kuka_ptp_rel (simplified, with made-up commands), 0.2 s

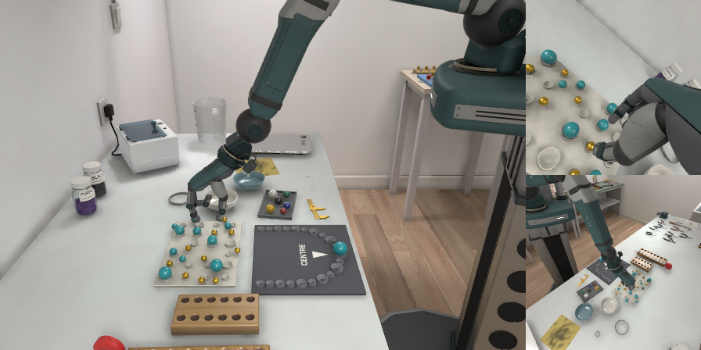R joints -28 67 89 -12 8, 593 312 56, -5 7 -100, 93 37 -2, 20, tips 15 22 125, 15 72 126, 7 43 74. Torso joints 769. Camera 172 1036 570, 33 -83 -44, -93 -36 -1

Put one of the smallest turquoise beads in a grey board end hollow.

PTP_REL {A1 1.30, A2 3.89, A3 -9.54, A4 5.27, A5 0.90}
GRIP(20.6)
